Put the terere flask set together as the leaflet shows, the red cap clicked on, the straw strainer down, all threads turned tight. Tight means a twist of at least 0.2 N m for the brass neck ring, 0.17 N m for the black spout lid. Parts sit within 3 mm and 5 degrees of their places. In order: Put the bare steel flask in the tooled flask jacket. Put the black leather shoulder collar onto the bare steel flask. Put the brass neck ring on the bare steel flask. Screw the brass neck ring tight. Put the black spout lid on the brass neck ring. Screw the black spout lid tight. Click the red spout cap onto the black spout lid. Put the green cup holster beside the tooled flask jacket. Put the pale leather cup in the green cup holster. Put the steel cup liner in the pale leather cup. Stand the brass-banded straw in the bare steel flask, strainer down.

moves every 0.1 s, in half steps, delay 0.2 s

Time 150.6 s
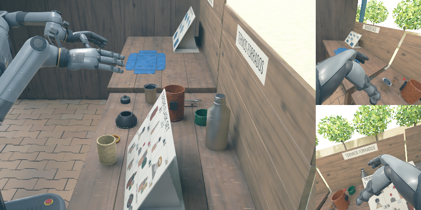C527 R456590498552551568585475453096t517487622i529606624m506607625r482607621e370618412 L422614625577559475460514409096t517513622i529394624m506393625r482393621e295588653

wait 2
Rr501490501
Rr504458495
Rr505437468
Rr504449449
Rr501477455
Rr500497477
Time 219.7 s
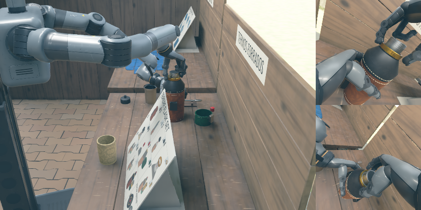C527 R514635578500600497576502565061t517508623i527585625m506585624r487540566e466574481 L515659581520537409402500478096t517510623i529396624m506399625r483402622e417589639

Rt500499500i500495500m500495500 Li504512503m499515500r496504501
Ri500495500m500501500 Li504512503r496504501
Ri500495500m500501500 Li504512503r496504501
Rt500505500i500498500m500498500 Li504512503r496504500
Rt501519498i499493499m500490498r500500498 Li504512503r495503500
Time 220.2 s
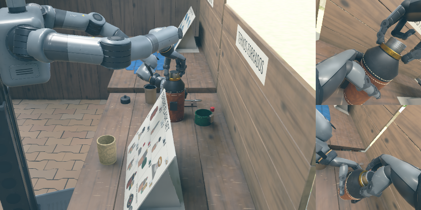C527 R514635579500600498574502568055t517508623i526578625m506581625r487540566e466575480 L515659581520537409402500478096t517510623i529396624m506399625r483401623e417589639

Rt502531495i499487497m500485496r500500497 Li504512503r495504501
Rt503535493i499484497m500484496 Lt500469504i504512503r496505501
Rt503535493i499483497m500483496r500500497 Li504512503r496505501
R500498500r500500497 Li504512503r496504501
Li504512503r496504501
Rr500500497 Li504512503r495504501
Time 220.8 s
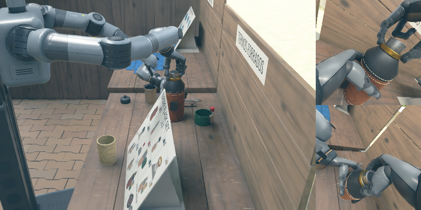C527 R514635579500600498574502567050t516511623i526577625m506579624r487540562e466575480 L515659581520537409402500478096t517510623i529396624m506398625r483401622e417589639

R500500500502504500500 Lt501469504i504512503r495504501
R500506498500538500500 Li504512503r495504501
R500510498498578502500t504535492r500501498 Li504512503r495504500
R500512500498598502500e509492558 Li504512503r495504500e500502500
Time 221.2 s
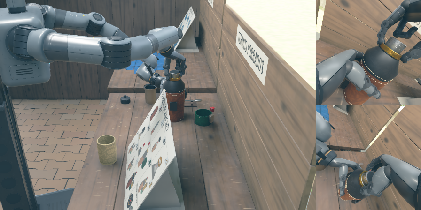C527 R514635579499600499577501564050t516511623i526577625m506579624r487540559e466575480 L515659581520537409402500478096t517510623i529396624m506398625r483401623e417589639

R500512500500604500500e507500570 L500500500i504512503r495504501
R500510498498604500500r500501499e502504584 Li505512503r496505501
R500510498498604502500 Li505512503r495505501
R498510498498604502500 Li505512503r495504501
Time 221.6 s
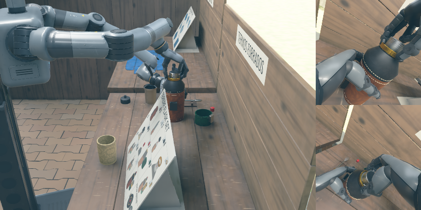C527 R515635579499600500600501498050t516511623i526577625m506579624r487541557e468573490 L515659581520537409402500478096t517510623i529396624m506398625r483401622e417589639

R496510498498604502500 Li505512503r495504501
R496510498498604502500 Li505512503r495504501
R496510500498600502500t504528495i499486498m500486497r500501500 Li505512503r495504501
R494512500498566502500t501511499i500495499m500494499 Li505512503r495504501
